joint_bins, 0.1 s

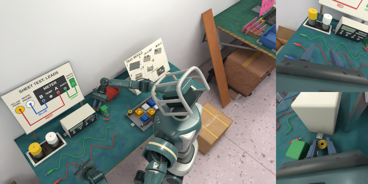R joints 64 10 -51 34 -81 76 -85, 615 -44 26, -3 77 -64, 100 4 0, 28. L joints 100 102 -113 124 -112 26 17, 450 393 140, 79 -22 -57, -26 -97 2, 53. Torso joints 400. Base. Camera -6 696 1362, 24 -59 -77, -91 -42 4

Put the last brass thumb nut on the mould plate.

128 129 128 130 128 128 129 1 128 128 128 128 128 128 128 124 128 128 128 128
